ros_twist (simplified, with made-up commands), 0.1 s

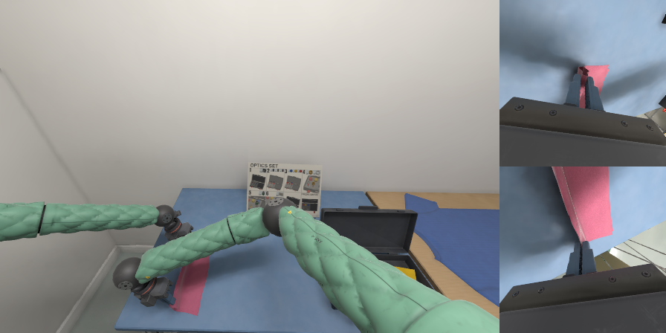R 439 303 50, -1 -40 -91, -4 -91 40, 2. L 669 295 49, -1 -40 -92, -3 -92 40, 10. Base. Camera 154 11 837, 83 2 -55, 2 -100 1

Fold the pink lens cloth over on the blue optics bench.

right_twist: {linear: {x: -0.001, y: 0.059, z: -0.065}, angular: {x: -0.20, y: -0.07, z: -0.08}}
right_gripper: {position: 0.000}
left_twist: {linear: {x: 0.004, y: 0.053, z: -0.054}, angular: {x: -0.27, y: 0.00, z: 0.01}}
left_gripper: {position: 0.005}
cmd_vel: {linear: {x: 0.000, y: 0.000}, angular: {z: 0.00}}
